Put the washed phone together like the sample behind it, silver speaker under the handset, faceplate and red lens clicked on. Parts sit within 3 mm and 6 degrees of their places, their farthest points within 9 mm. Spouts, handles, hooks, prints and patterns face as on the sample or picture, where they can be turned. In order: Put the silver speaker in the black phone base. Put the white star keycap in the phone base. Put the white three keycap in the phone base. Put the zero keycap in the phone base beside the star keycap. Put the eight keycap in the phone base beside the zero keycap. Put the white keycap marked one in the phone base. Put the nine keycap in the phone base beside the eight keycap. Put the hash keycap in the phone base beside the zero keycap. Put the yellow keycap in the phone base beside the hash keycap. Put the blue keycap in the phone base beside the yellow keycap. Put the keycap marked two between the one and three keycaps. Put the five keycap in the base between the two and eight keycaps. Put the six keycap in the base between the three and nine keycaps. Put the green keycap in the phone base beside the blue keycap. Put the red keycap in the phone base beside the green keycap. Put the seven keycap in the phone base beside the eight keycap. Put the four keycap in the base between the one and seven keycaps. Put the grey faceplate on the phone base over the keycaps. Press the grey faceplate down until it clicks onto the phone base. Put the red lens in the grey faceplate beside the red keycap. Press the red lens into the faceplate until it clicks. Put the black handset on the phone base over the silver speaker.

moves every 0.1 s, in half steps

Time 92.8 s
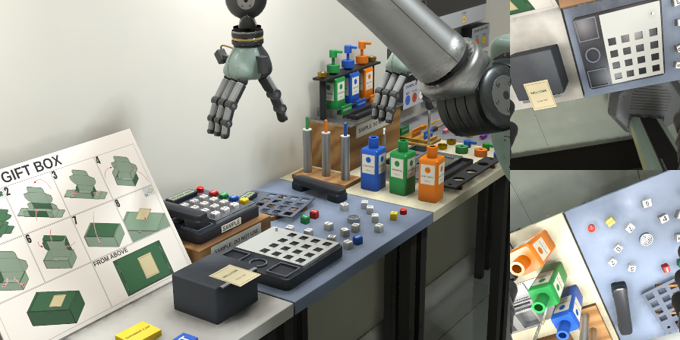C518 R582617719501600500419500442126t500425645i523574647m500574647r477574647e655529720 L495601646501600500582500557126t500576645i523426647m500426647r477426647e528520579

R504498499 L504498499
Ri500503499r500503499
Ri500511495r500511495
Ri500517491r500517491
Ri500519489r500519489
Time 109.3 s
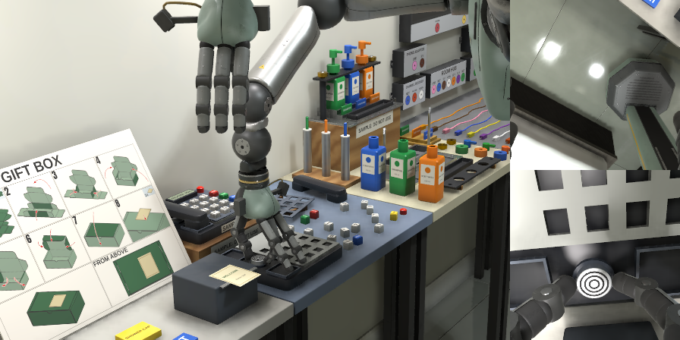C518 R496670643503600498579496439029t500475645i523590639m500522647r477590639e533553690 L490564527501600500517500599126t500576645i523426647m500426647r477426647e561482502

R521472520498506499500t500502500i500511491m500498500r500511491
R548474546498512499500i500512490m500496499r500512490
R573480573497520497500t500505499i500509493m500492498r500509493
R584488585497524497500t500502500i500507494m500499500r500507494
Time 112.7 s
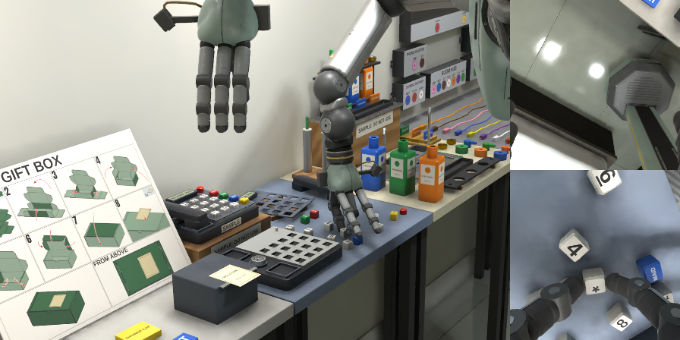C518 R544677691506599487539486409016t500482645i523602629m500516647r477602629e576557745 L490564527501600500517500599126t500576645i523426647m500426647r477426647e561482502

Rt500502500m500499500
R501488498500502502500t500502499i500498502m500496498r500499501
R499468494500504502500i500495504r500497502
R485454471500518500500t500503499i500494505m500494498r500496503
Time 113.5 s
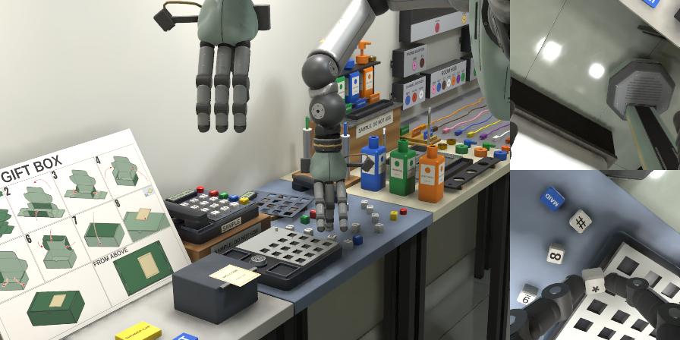C518 R534664673500599486500486401014t500483645i523594636m500515647r477596635e565555738 L490564527501600500517500599126t500576645i523426647m500426647r477426647e561482502

R444488396498566499500
R445492398498566500500i500499501r500498501
R448498403500564500500e431520418
R459504421500552500500
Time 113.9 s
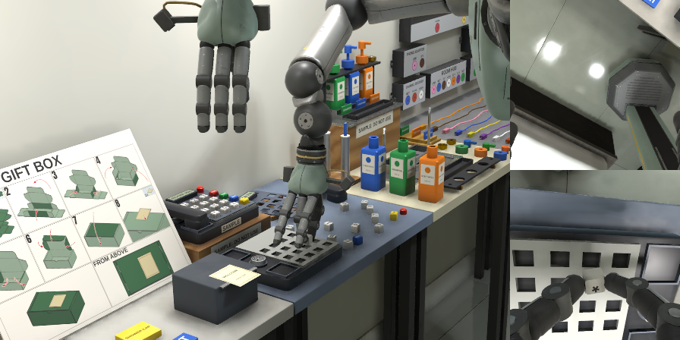C518 R521663651494599488454486412014t500483645i523593636m500515647r477593636e550560722 L490564527501600500517500599126t500576645i523426647m500426647r477426647e561482502

R473508447500534500500
R488508476499518502500
R497502495499508502500
hold
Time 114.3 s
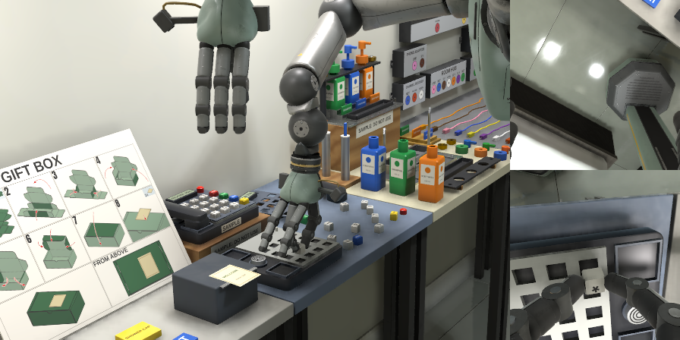C518 R517664643491599489439486422014t500483645i523593637m500515647r477593636e546563715 L490564527501600500517500599126t500576645i523426647m500426647r477426647e561482502

hold
hold
hold
R502510500
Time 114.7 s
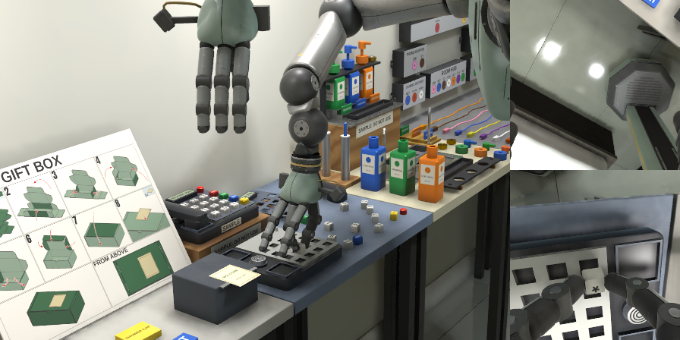C518 R517665643491599489439486422014t500483645i523593637m500515647r477593636e546563715 L490564527501600500517499599126t500576645i523426647m500426647r477426647e561482502

R502518501499498502500
R504518501
R503514503
R502510501
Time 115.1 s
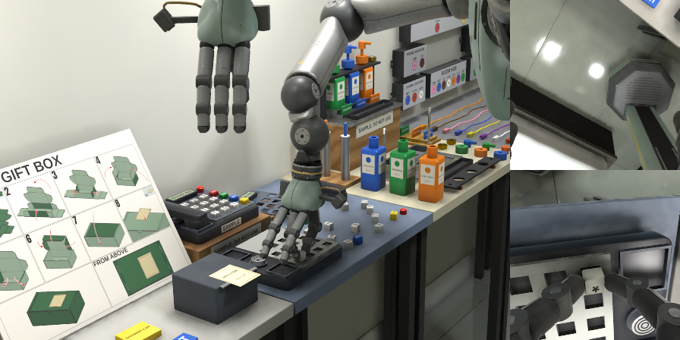C518 R517669643491599488440485421014t500483645i523593637m500515647r477593636e546565715 L490564527501600500517500599126t500576645i523426647m500426647r477426647e561482502

R502506501
hold
hold
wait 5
R502500501t500502499m500498499
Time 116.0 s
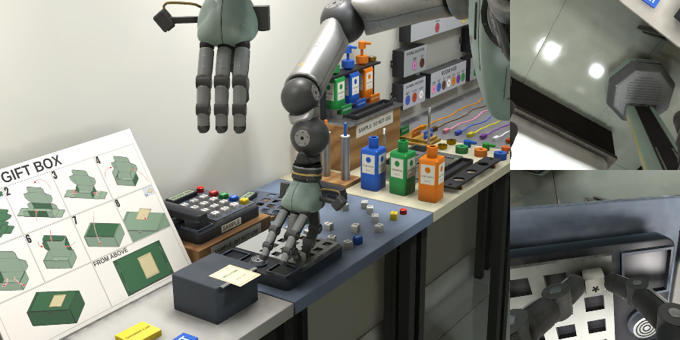C518 R517669643491599488440485421014t500483645i523593637m500515647r477593636e546566715 L490564527501600500517500599126t500576645i523426647m500426647r477426647e561482502

Rt500499500m500499500
Rm500501500
hold
Rt500498500m500501500
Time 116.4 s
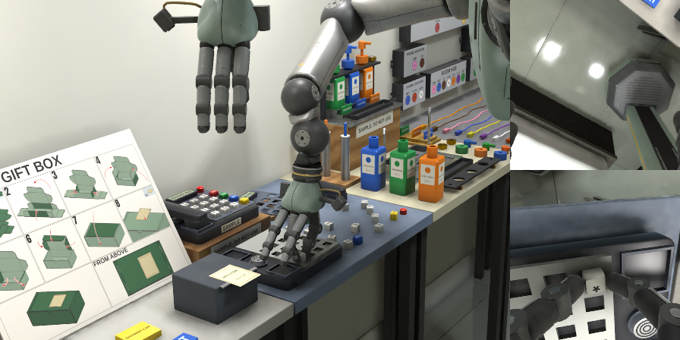C518 R517669643491599488440485421016t500482645i523593637m500516647r477593636e546566715 L490564527501600500517500599126t500576645i523426647m500426647r477426647e561482502

R501498504m500501500
R501486512t500496500m500503500
R500472527498498500500t500498500i500501500m500501499
R499472564498494500500t500497500i500505496m500503499r500505497
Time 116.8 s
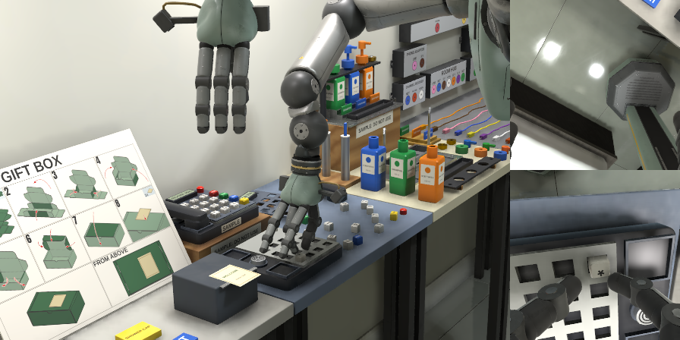C518 R517666647491599487441484421021t500480645i523594636m500518647r477593636e548564717 L490564527501600500517499599126t500576645i523426647m500426647r477426647e561482502

R497480599497490503500i500507495r500507495e550468572
R497492618497490503500i500507494m500502500r500507494
R498500620497490503500i500506496r500504496
R496508620496488501500r500504496
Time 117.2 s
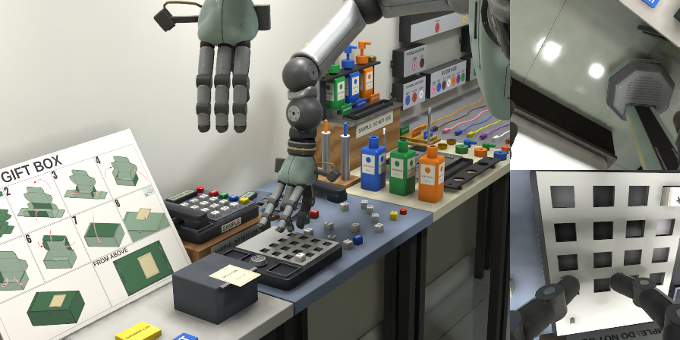C518 R516665672490598484448481417024t500478645i523601630m500520646r477598633e561558734 L490564527501600500517500599126t500576645i523426647m500426647r477426647e561482502

R495514616498488500500i500502498r500504496
R496518610499490502500e545490534
R497522599499492502500e537492526
R498520570499494502500
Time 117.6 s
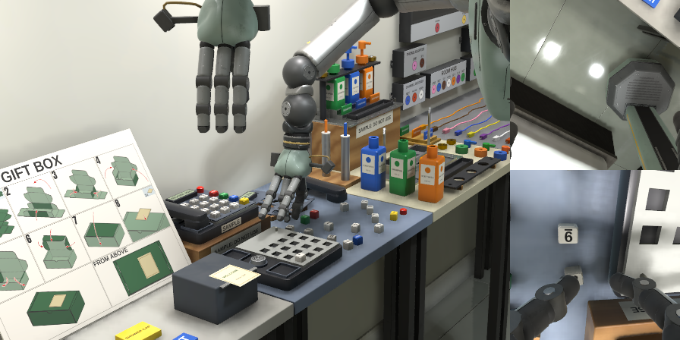C518 R515669695490598482454479414024t500478645i523602629m500520646r477597634e572556742 L490564527501600500517500599126t500576645i523426647m500426647r477426647e561482502

R500516541r500504496
R500510518500498500500
hold
hold
